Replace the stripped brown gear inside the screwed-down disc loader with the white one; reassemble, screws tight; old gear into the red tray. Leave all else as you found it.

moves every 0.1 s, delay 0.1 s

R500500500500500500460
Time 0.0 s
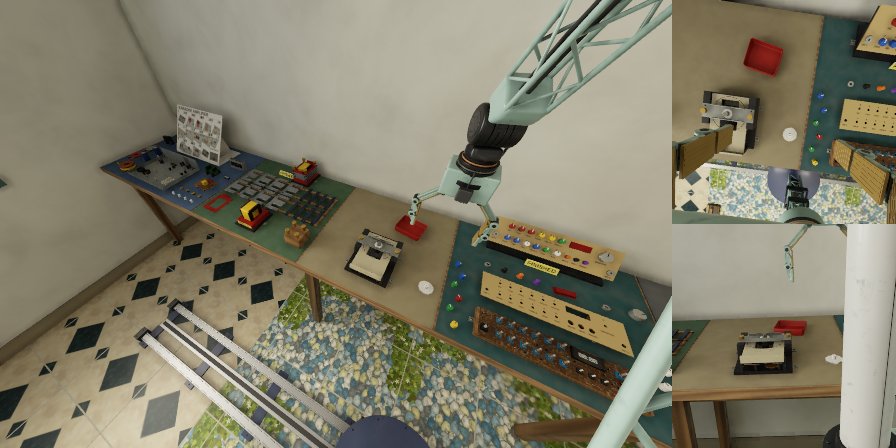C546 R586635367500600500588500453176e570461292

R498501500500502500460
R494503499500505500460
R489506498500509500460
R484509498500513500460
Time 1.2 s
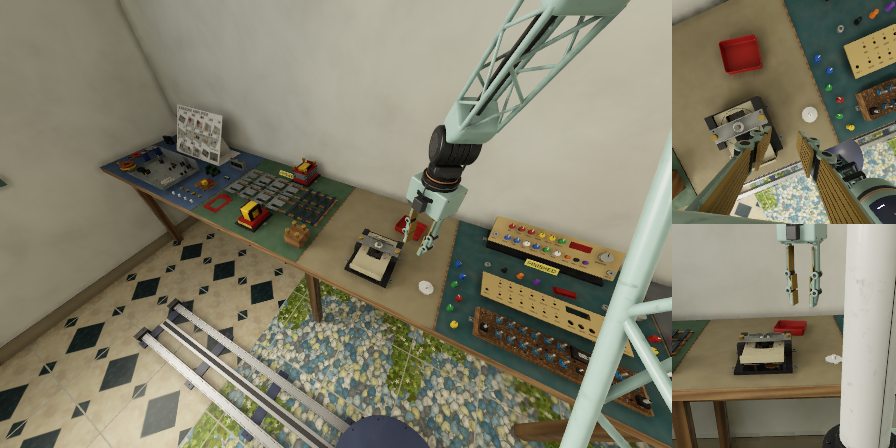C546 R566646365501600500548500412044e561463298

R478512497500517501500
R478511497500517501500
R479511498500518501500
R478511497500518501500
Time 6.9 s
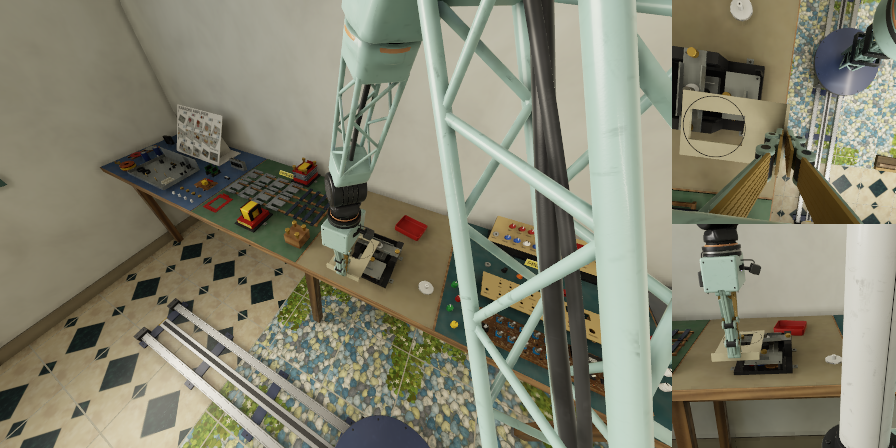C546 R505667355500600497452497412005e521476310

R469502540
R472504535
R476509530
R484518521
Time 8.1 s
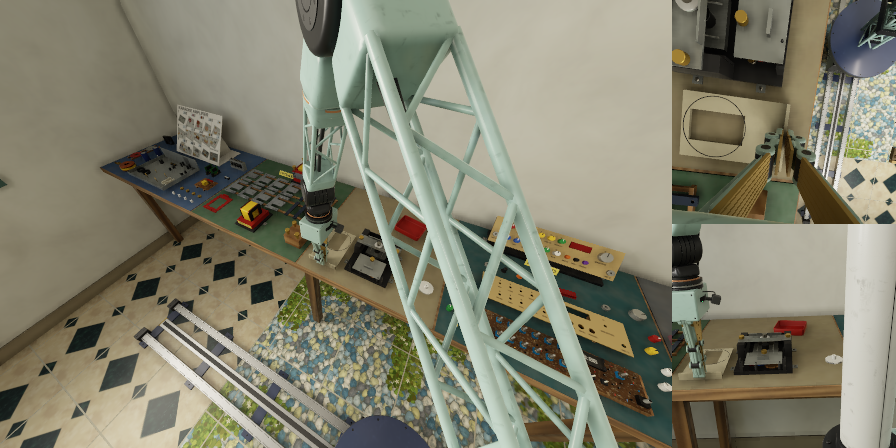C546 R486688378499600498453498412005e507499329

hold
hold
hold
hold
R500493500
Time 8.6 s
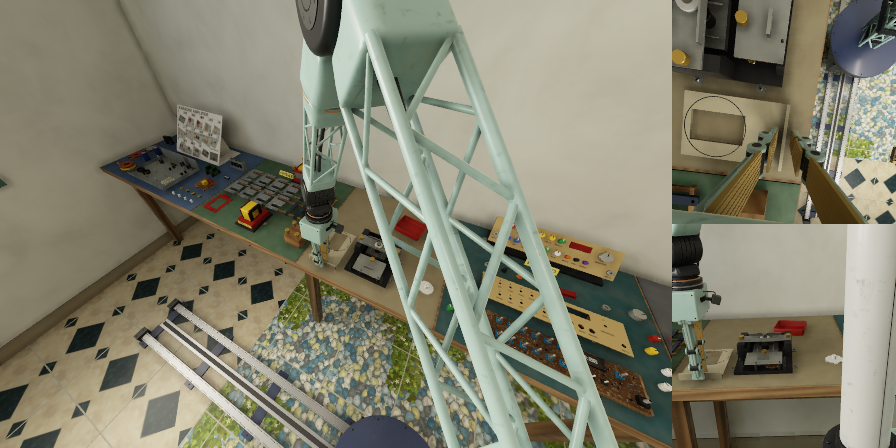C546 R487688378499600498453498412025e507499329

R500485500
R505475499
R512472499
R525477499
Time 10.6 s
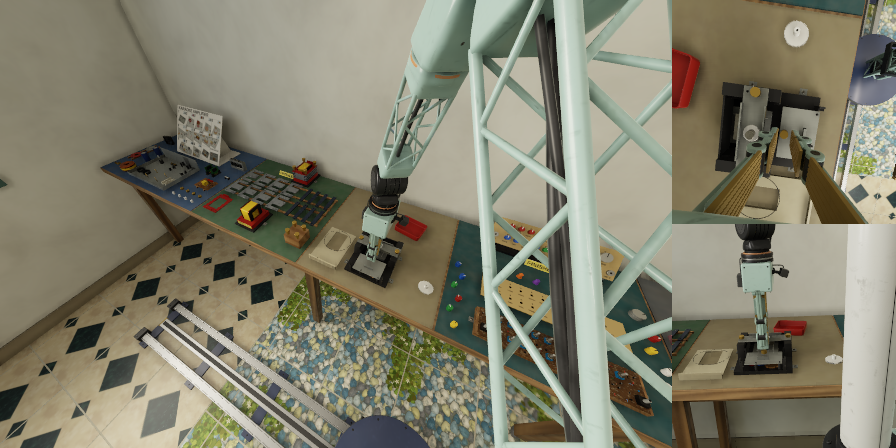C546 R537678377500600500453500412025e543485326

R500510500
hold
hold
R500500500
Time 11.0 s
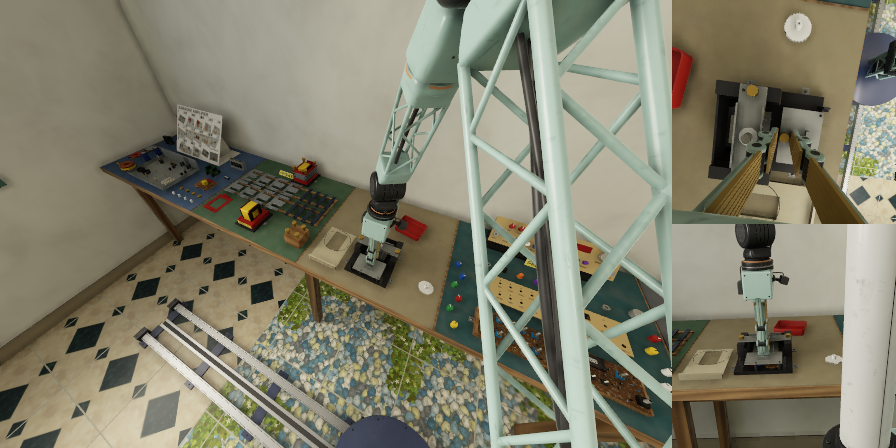C546 R537681377500600500453500412025e542489329

R500500500500500500482
hold
hold
hold
hold
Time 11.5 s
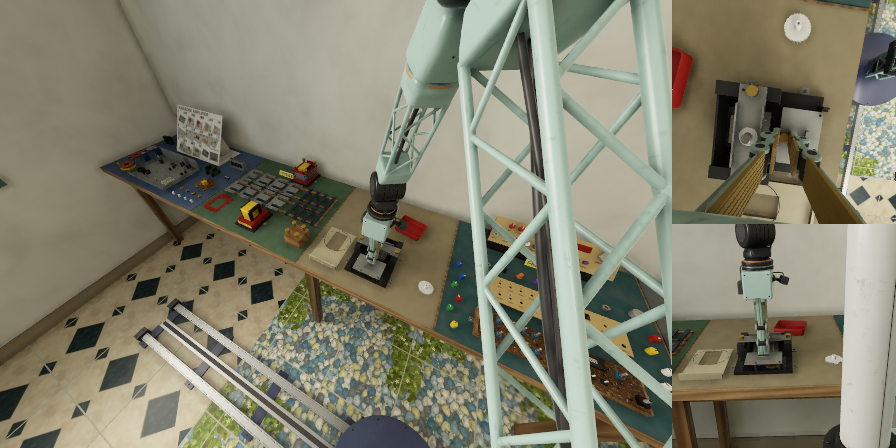C546 R537681377500600500453500412017e542489329

hold
hold
hold
R500500501501484500500
R500500501501467500500
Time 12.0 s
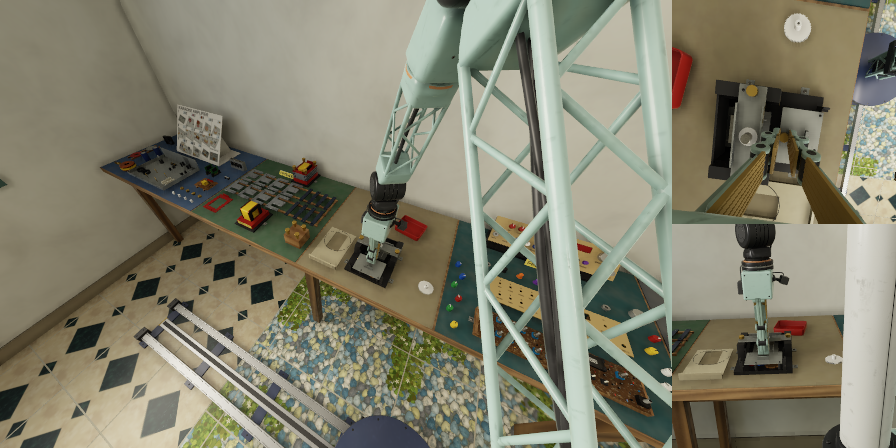C546 R537681377500600500456500410016e542489329

R500500501500461500500
R500500501500460500500
R500500501500460500500
R500500501500460500500
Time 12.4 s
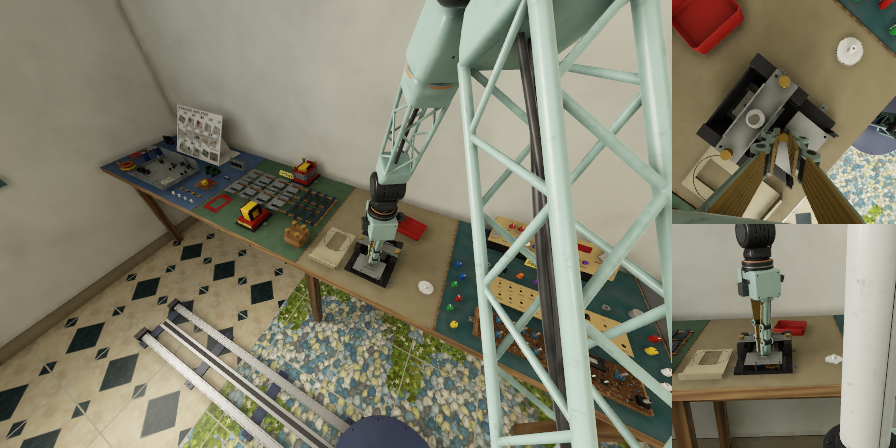C546 R537681377500600500513500401016e542489329

R500500501500461500500
R500500501500461500500
R500500501500460500500
R500500501500460500500
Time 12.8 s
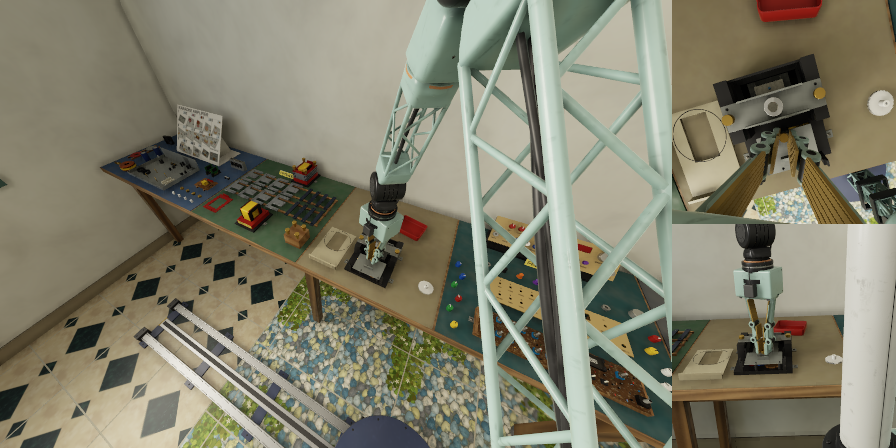C546 R537681377500600500567500426016e542489329

R500500501500461500500
R500500501500461500500
R500500501500460500500
R500500501500460500500
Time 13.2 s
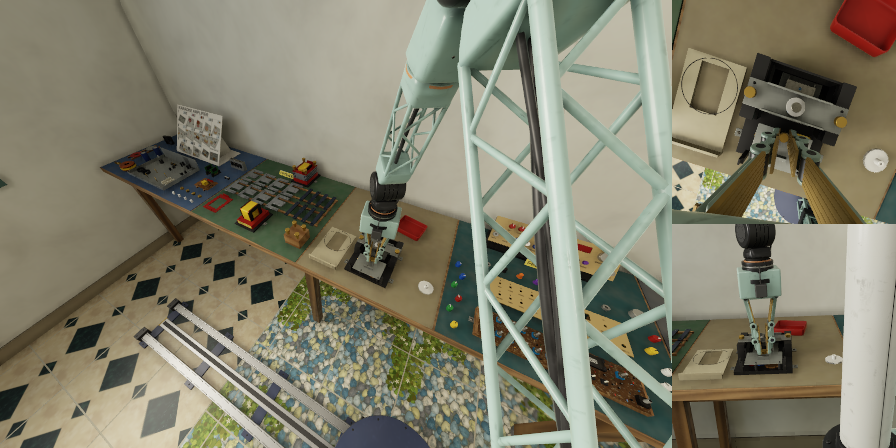C546 R537681377500600500597500477016e542489329

R500500501500461500500
R500500501501461500500
R500500501501460500500
R500500501500460500500
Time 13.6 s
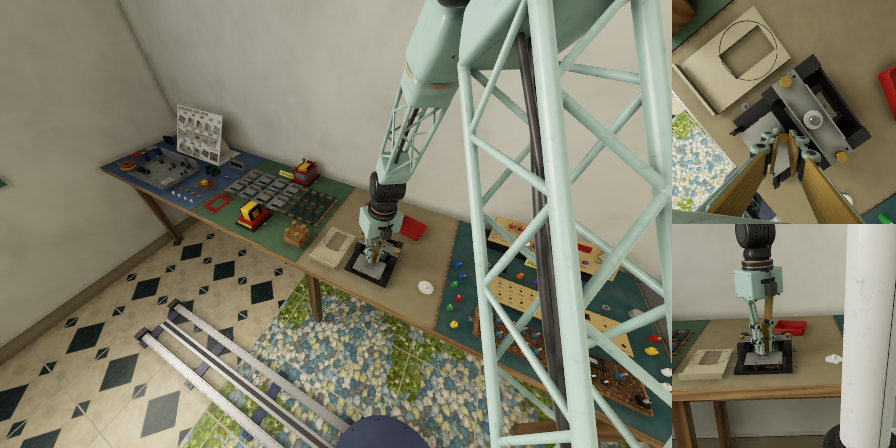C546 R537681377500600500593500536016e542489329

R500500501500461500500
R500500501500461500500
R500500501500460500500
R500500501500460500500
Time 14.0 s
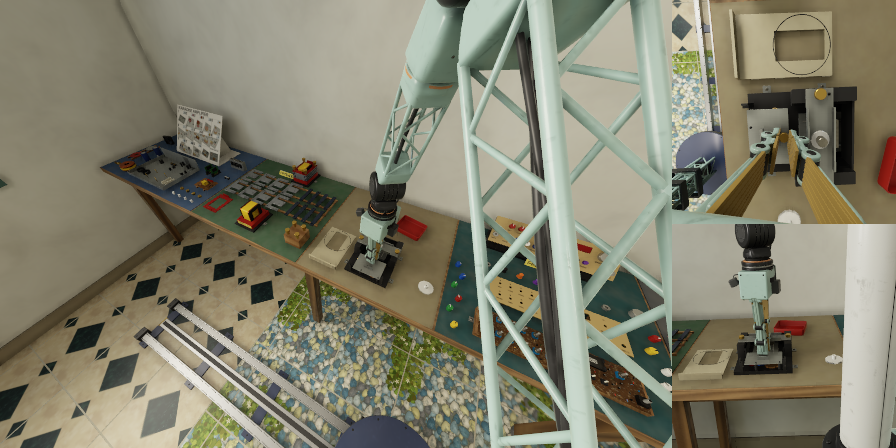C546 R537681377500600500556500583016e542489329

R500500501500461500500
R500500501500461500500
R500500501500460500500
R500500501500460500500
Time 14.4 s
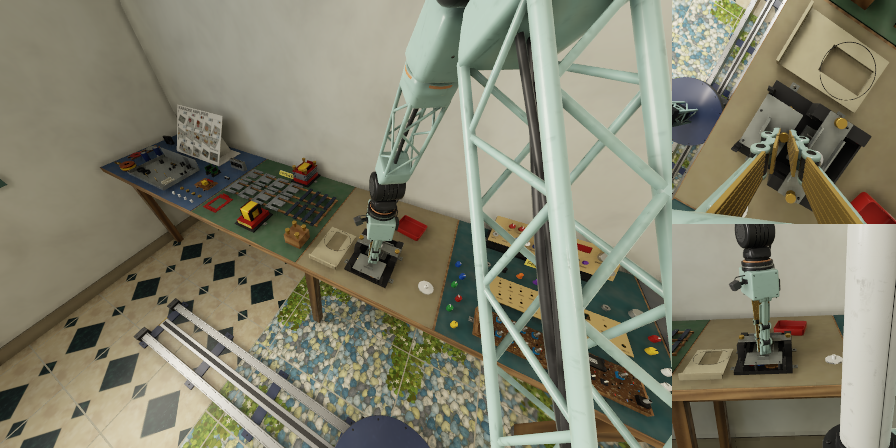C546 R537681377500600500500500600016e542489329

R500500501500461500500
R500500501500461500500
R500500501500460500500
R500500501500460500500
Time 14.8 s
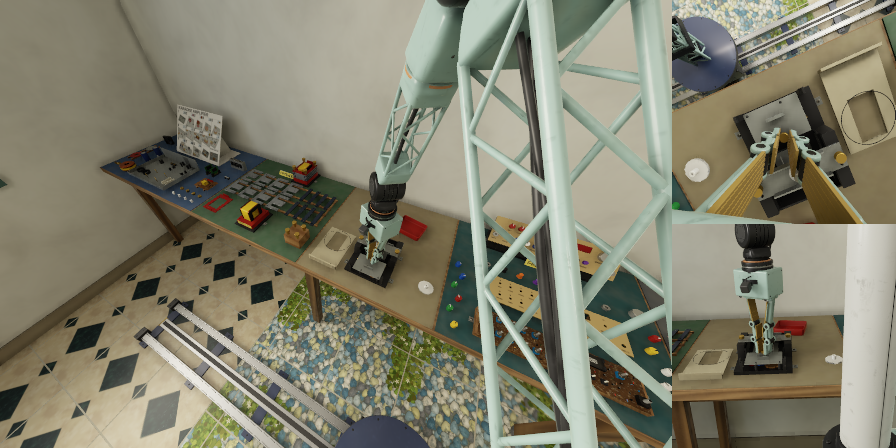C546 R537681377500600500443500582016e542489329

R500500501500461500500
R500500501500461500500
R500500501500460500500
R500500501500465500500
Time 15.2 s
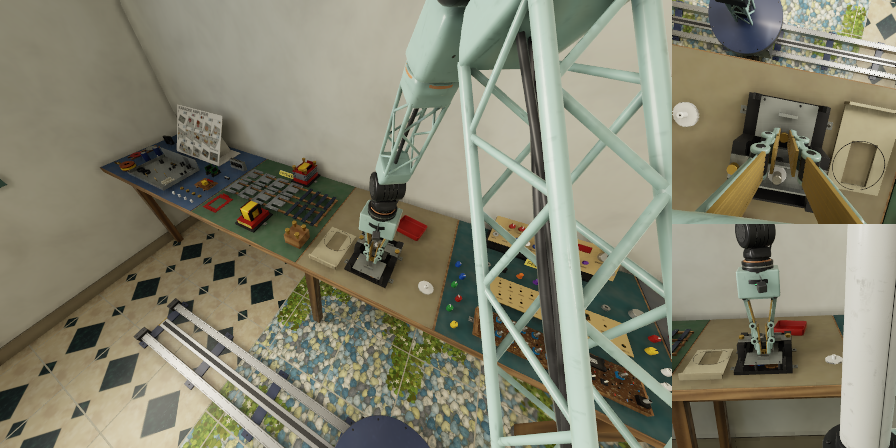C546 R537681377500600500406500535016e542489329

R500500501500481500500
R500500501500494500500
hold
hold
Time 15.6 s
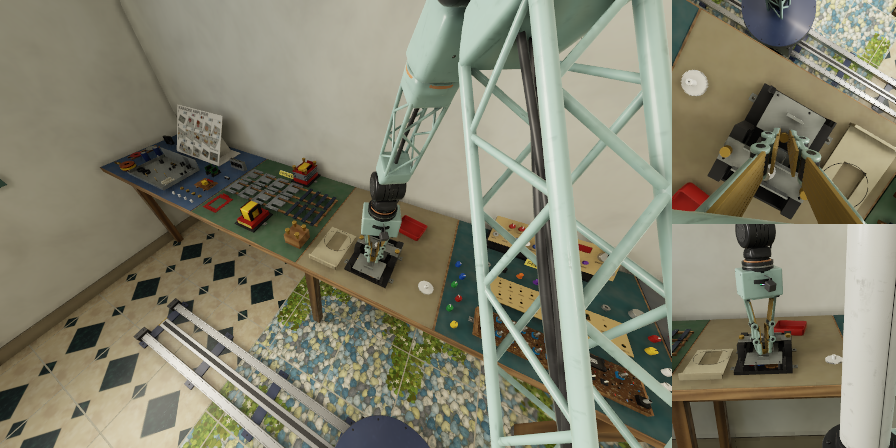C546 R537681377500600500401500511016e542489329

R500500501500500499510
R500500501500500500508
hold
hold
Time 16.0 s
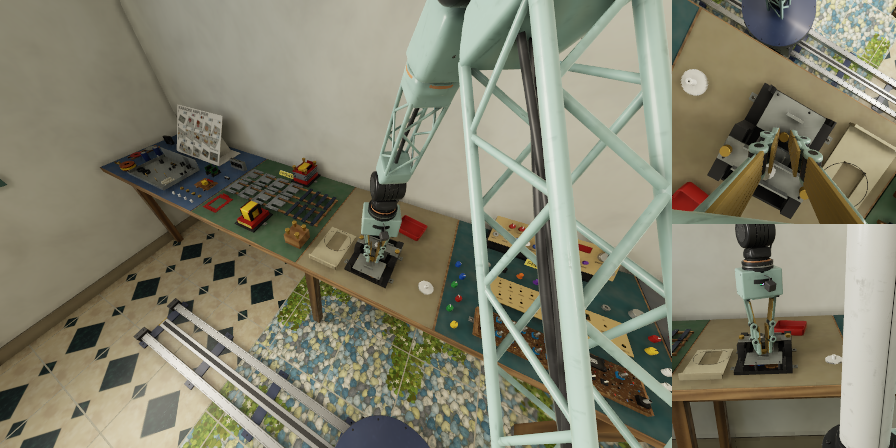C546 R537681377500600500401500511024e542489329

R499501499500505499500
R500501499500521499500
R500500500500535500500
R500499500500540500500
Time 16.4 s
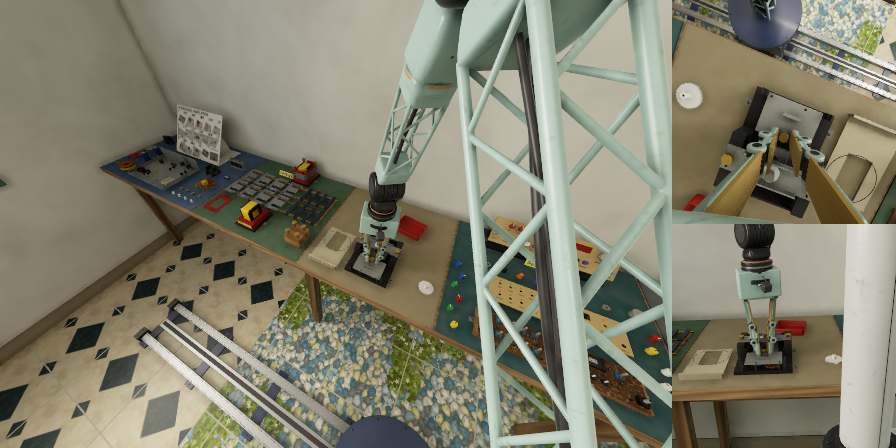C546 R537682377500600500405500532024e542489329

R500500500500540500500
R500500500500540500500
R500500500500540500500
R500500500501540500500
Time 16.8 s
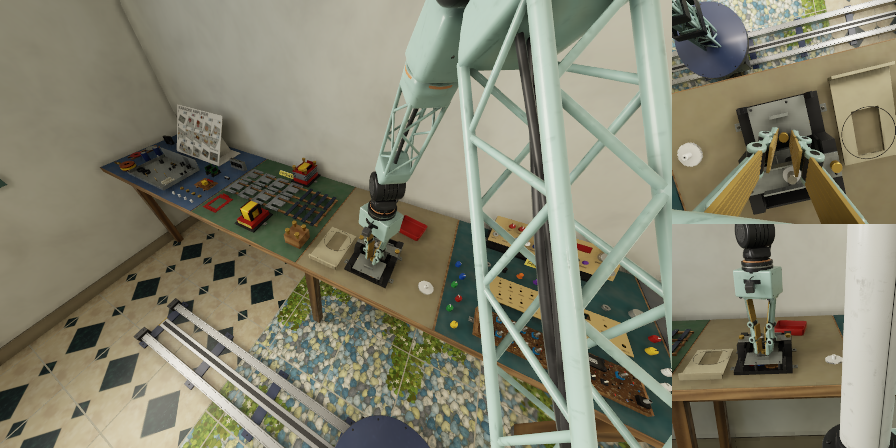C546 R537681377500600500441500581024e542489329

R500500500500540500500
R500500500500541500500
R500500500500540500500
R500500500500540500500
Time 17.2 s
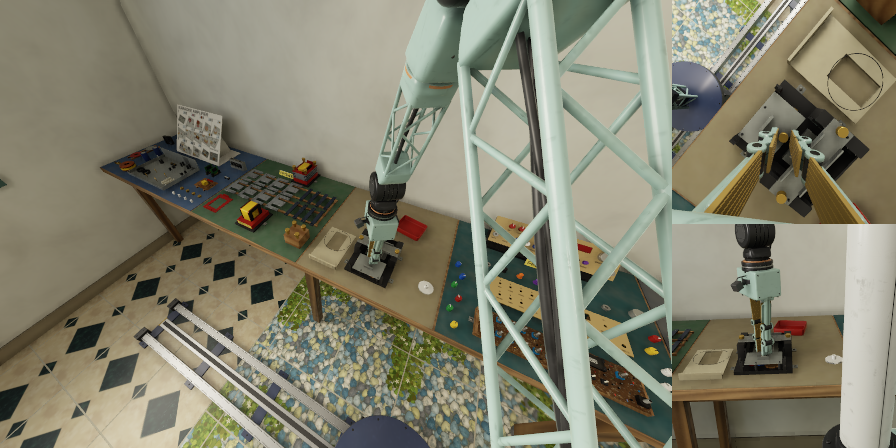C546 R537681377500600500500500600024e542489329

R500500500500540500500
R500500500500540500500
R500500500500540500500
R500500500500540500500
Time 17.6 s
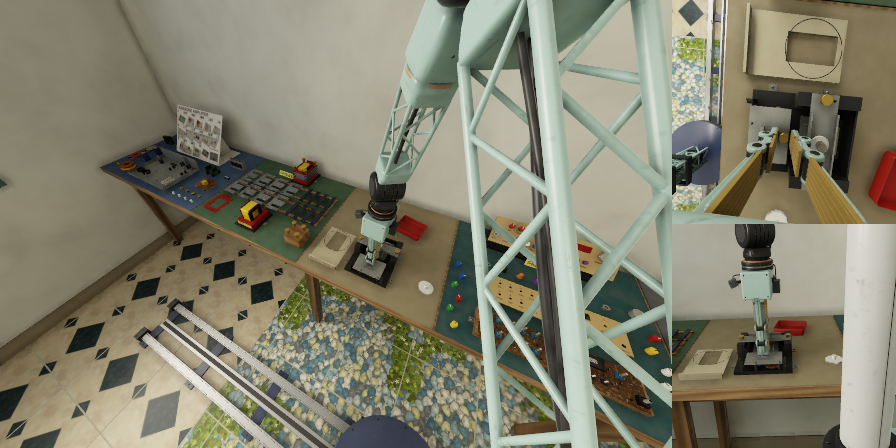C546 R537681377500600500557500582024e542489329

R500500500500540500500
R500500500500540500500
R500500500500540500500
R500500500500540500500
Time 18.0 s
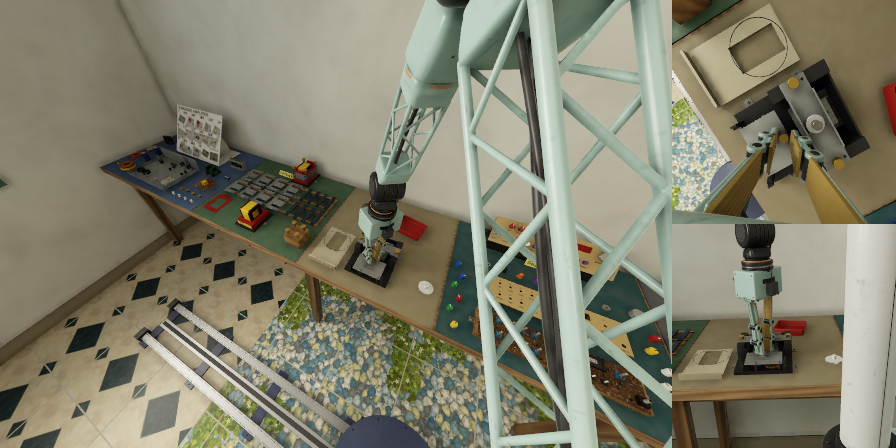C546 R537681377500600500594500533024e542489329

R500500500500540500500
R500500500500540500500
R500500500500540500500
R500500500500540500500
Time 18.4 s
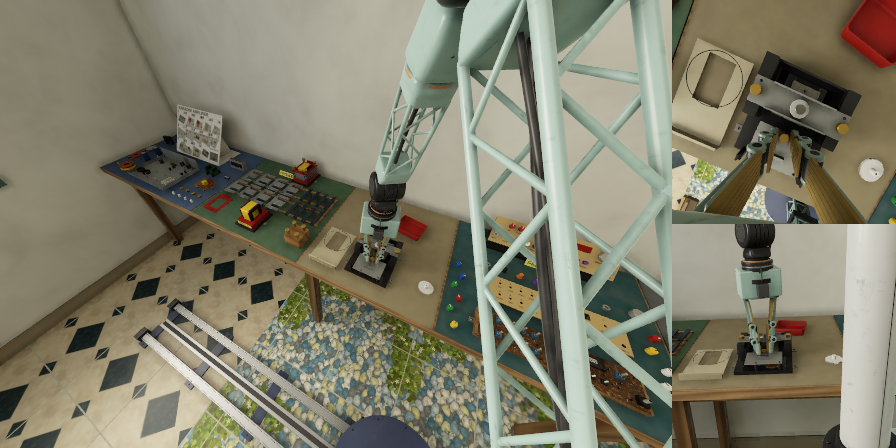C546 R537681377500600500596500472024e542489329

R500500500500540500500
R500500500500540500500
R500500500500540500500
R500500500500540500500
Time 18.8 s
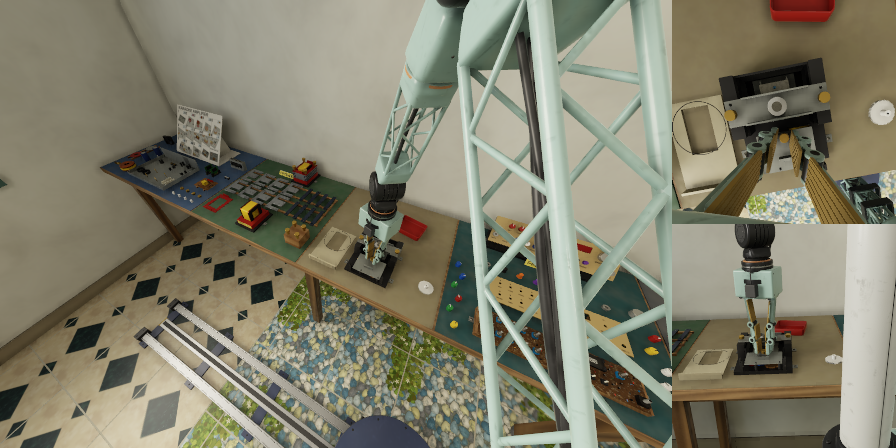C546 R537681377500600500562500422024e542489329

R500500500500540500500
R500500500501541500500
R500500500501541500500
R500500500500540500500
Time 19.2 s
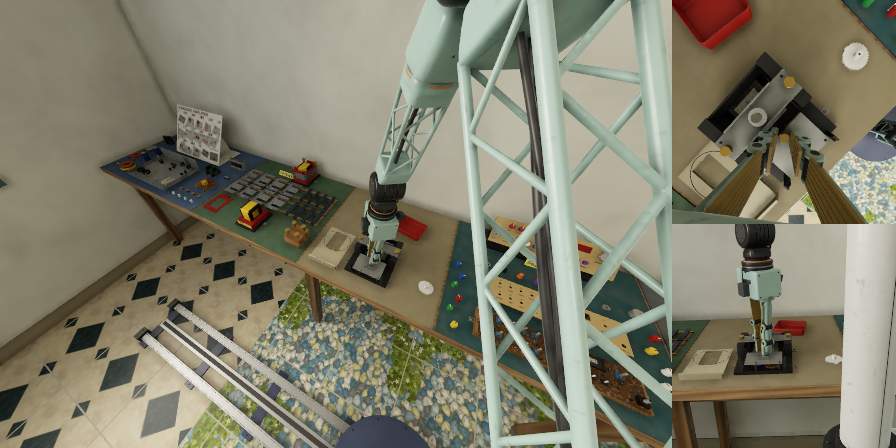C546 R537681377500600500504500400024e542489329

R500500500500540500500
R500500500500540500500
R500500500500540500500
R500500500500540500500
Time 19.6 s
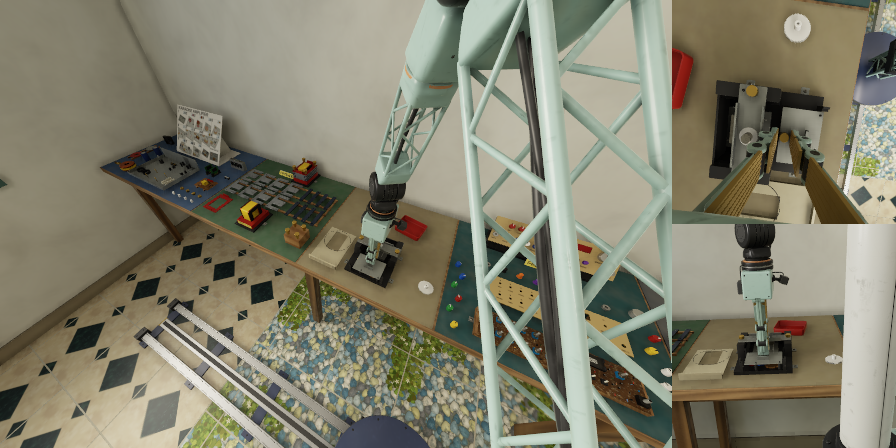C546 R537681377500600500446500416024e542489329

R500500500500540500500
R500500500500540500500
R500501500500532500500
R500500500500516500500
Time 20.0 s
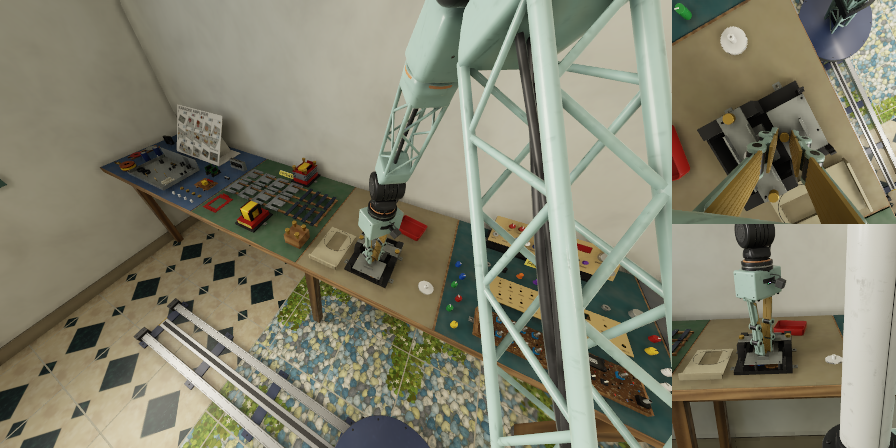C546 R537681377500600500408500462024e542489329

hold
R500500500
R500500500500499500486
hold
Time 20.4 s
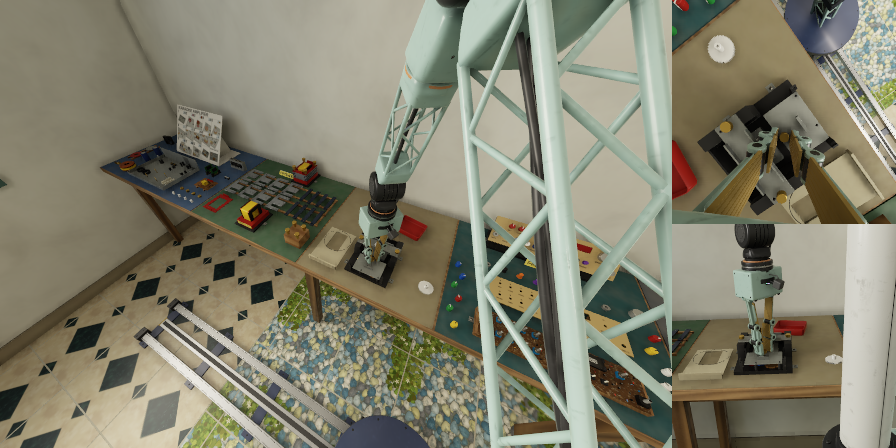C546 R537681377500600500405500469024e542489329

hold
R500500500
hold
hold
R500500500500492500500
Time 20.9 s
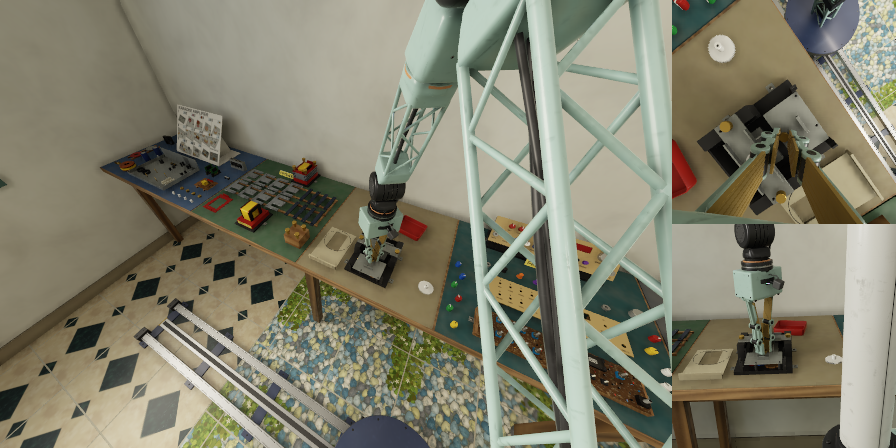C546 R537681377500600500405500469016e542489329

R500500500500476500500
R500500500500464500500
R500500500500460500500
R500500500500460500500
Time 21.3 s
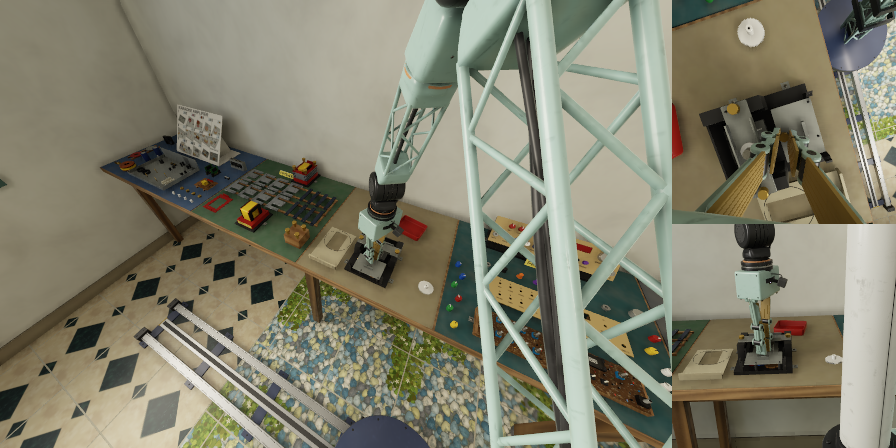C546 R537681377500600500424500434016e542489329

R500500500500460500500
R501500500500460500500
R501500500500460500500
R501500500500460500500
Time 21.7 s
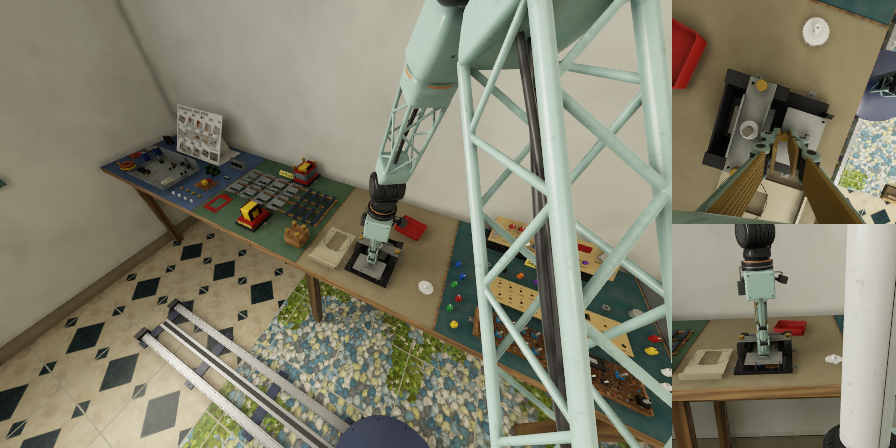C546 R537681377500600500476500403016e542489329

R500500501500460499500
R500500501500460499500
R500500501500460500500
R501500501500460501500
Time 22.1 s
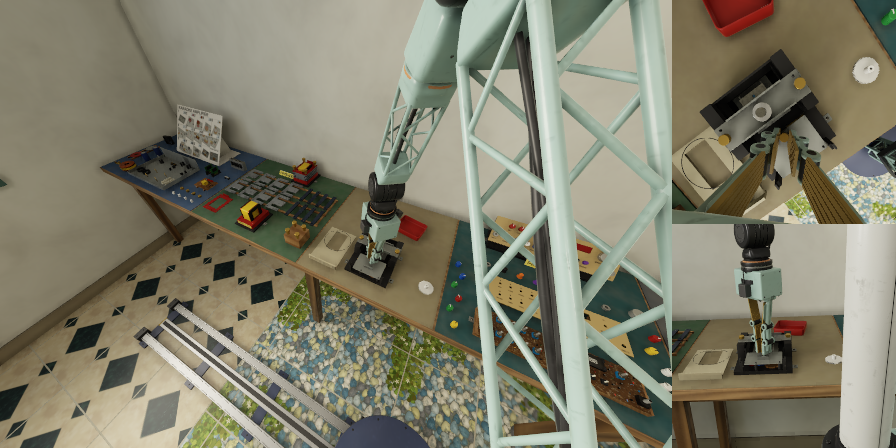C546 R537681377501600500537500407016e542489329

R501500501500460500500
R501500501501460498500
R500500501501459499500
R500500501500459500500
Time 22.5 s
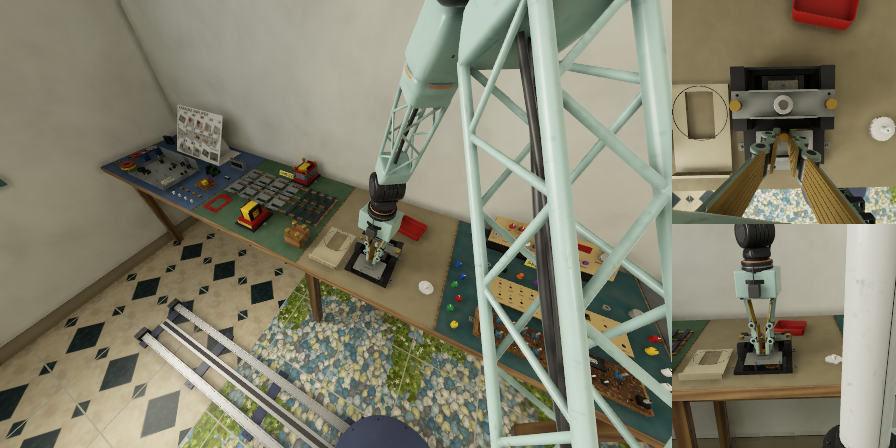C546 R537681377501600500584500446016e542489329

R500500501499460500500
R500500501500460499500
R500500501501460500500
R500500501500460500500
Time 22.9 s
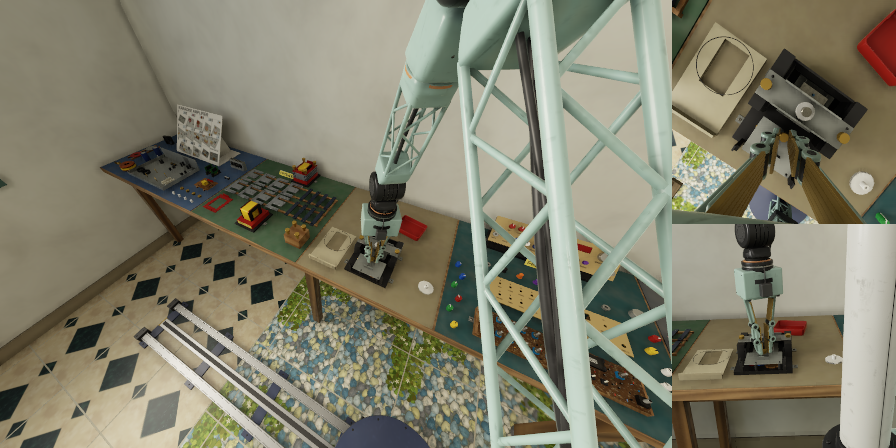C546 R537681377500600500600500505016e542489329

R500500501500460500500
R500500501500460500500
R500500501501460500500
R499500501501460500500
